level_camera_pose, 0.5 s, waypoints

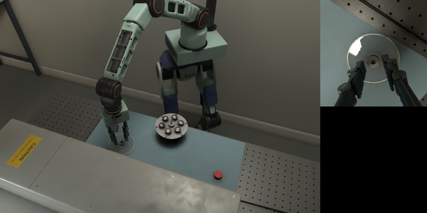R -187 895 661, 1 100 0, -91 0 -41, 35. Camera 941, -2 73 68, 100 2 0
R453724415501600500409500459035

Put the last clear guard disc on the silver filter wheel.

R453729415501600500409500459035
